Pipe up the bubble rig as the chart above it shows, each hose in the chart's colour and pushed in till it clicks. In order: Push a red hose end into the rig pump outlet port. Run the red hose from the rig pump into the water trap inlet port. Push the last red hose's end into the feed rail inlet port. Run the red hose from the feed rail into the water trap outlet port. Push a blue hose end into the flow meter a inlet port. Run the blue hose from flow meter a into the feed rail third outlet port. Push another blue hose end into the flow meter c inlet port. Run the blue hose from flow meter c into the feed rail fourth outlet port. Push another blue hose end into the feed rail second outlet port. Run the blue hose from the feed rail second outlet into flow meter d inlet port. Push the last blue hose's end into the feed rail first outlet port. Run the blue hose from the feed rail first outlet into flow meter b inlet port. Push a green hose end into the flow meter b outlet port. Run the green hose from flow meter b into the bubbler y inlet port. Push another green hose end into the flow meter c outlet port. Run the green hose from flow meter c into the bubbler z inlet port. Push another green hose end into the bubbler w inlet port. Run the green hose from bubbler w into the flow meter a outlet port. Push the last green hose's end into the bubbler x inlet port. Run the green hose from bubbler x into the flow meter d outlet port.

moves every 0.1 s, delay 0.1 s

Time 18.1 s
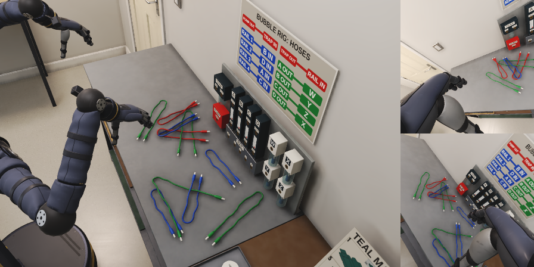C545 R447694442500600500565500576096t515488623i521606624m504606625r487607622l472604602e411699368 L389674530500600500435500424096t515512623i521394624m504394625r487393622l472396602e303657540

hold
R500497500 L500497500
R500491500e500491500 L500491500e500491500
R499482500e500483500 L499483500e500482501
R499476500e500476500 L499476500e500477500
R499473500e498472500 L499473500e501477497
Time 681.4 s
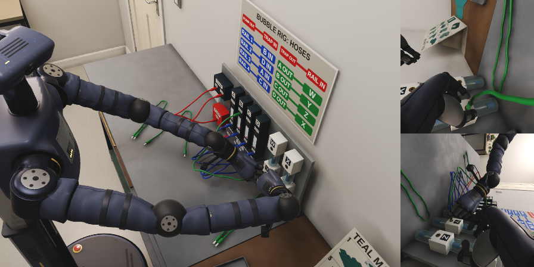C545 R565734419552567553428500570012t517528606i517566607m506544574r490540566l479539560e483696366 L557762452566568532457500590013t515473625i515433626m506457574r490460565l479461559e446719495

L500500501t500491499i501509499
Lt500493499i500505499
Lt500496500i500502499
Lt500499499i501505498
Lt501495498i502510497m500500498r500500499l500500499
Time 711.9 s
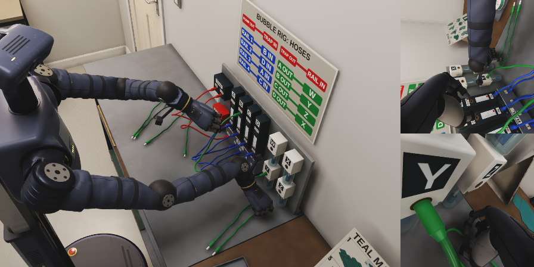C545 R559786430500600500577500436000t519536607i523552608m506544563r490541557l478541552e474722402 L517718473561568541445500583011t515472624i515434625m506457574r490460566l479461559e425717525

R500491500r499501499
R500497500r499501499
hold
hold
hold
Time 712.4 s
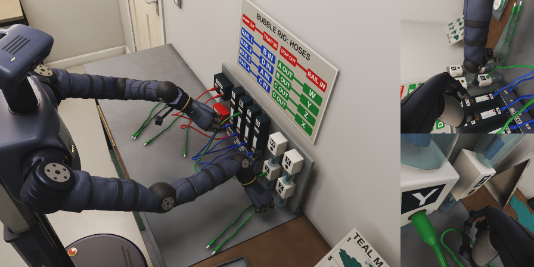C545 R559782430500600500577500436000t519536607i523552608m506545562r490543556l478542551e474723400 L517718473561568541445500583011t515472624i515434625m506457574r490460566l479461559e425717525

hold
hold
hold
R499499499
R495496495t499506496i498495496m500500501r500500501
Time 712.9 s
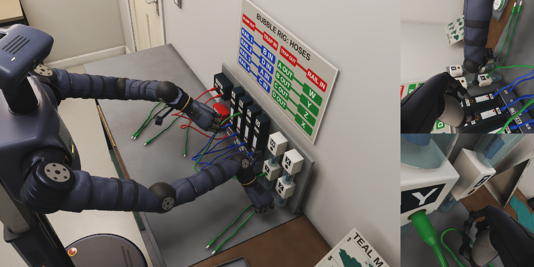C545 R559782430500600500577500436000t519536607i523552608m506545562r489543556l478542551e474723400 L517718473561568541445500583011t515472624i515434625m506457574r490460566l479461559e425717525

R492493490t499501498i497502498m500499505r500499504l500499501
R492492489t498495500i496510499m500499507r501498508l500499505
R493493492t499493500i497512500m500498509r500499505l501498507
R496496496m500500507
R498499499m500500504r500500502l501499503
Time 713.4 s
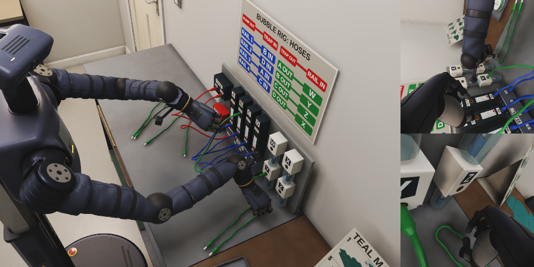C545 R556779426500600500577500436007t517531606i518562608m506543572r490541563l478540557e471729393 L517718473561568541445500583011t515472624i515434625m506457574r490460566l479461559e425717525

hold
R500500500r500500502l500500501
Rr500500502l500500501
hold
hold
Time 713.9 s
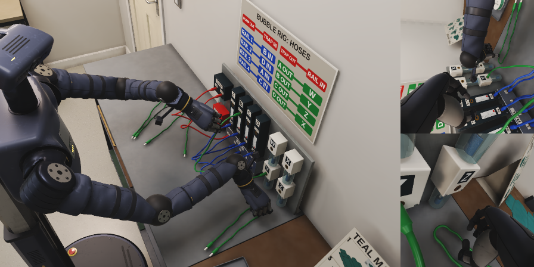C545 R556779426500600500577500436010t517530606i518565608m506543574r490541565l479539559e471729393 L517718473561568541445500583011t515472624i515434625m506457574r490460566l479461559e425717525

hold
hold
R503508499i500499500
R505517498t500503499i500497499m500500499r500500499l500500499
R504523498t500501500i500499500m500500501r500499500l501500500
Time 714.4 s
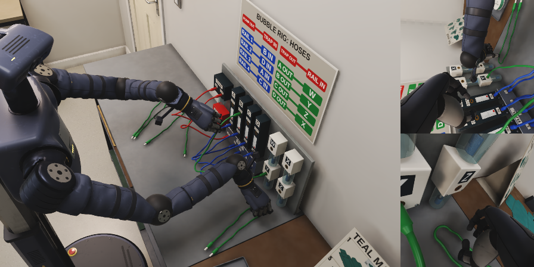C545 R556780426500600500577500436010t517530606i518564608m506543574r490541566l479539560e471729394 L517718473561568541445500583011t515472624i515434625m506457574r490460566l479461559e425717525

R502523499t500502499i500498499m500501500l500500499
R501517499t500500501i499500500m500500501l500500501
R501509499i499500500
R500504500i500500501
hold
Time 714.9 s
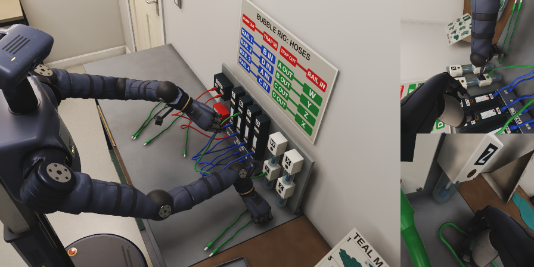C545 R558790425500600500577500436007t517531606i518563608m506543574r490540566l479539560e471728396 L517718473561568541445500583011t515472624i515434625m506457574r490460566l479461559e425717525

Rl500500499
hold
Rt500504500i500496500
Rt500505500i500495500
Ri501495500
Ri501495500
